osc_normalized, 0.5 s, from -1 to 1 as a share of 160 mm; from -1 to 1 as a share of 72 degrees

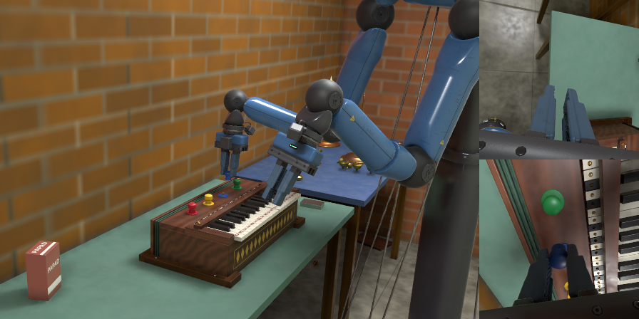R 498 -292 190, 9 8 -99, -69 72 -1, 22. L 576 305 322, 46 8 -88, 58 -78 23, 15. Base. Camera 946 1241 677, -29 -92 -27, -96 29 4

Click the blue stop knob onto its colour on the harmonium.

[0.124, 0.148, -0.101, 0.006, 0.001, 0.017, 1.00, 0.000, 0.000, 0.000, 0.000, 0.000, 0.000, 0.69, 0.000, 0.000, 0.000]
